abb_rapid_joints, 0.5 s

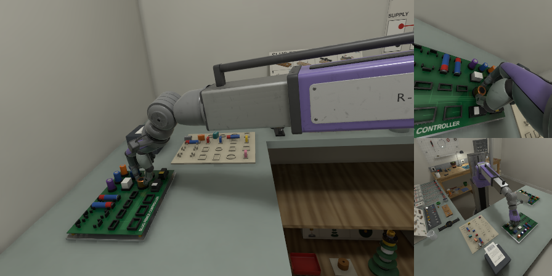R joints 1 84 132 -12 -46 21, 780 -27 42, 5 1 -100, 96 -29 4, 0, tips 15 35 121, 15 69 122, 7 33 70, -8 29 64, -17 31 57. Torso joints 649. Base. Camera 380 432 376, 37 -85 -38, -93 -36 -10
MoveAbsJ [1.1,84.3,131.7,-12.3,-46.2,21.5], vmax, fine, tool0;
g_MoveTo 0.4;
Set_thumb [15.0,35.3,121.0];
Set_index [15.4,68.6,122.4];
Set_middle [6.7,32.6,69.8];
Set_ring [-7.7,28.8,64.3];
Set_little [-17.0,31.2,56.6];
Set_torso [648.8];
Set_base [0.0,0.0,0.0];

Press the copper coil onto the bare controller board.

MoveAbsJ [1.1,83.6,132.5,-12.5,-45.6,21.7], vmax, fine, tool0;
g_MoveTo 0.0;
Set_thumb [18.1,60.8,108.9];
Set_index [19.5,40.0,113.4];
Set_middle [6.7,32.6,70.8];
Set_ring [-7.8,29.1,63.3];
Set_little [-16.6,31.2,57.2];
Set_base [-0.2,0.0,0.0];
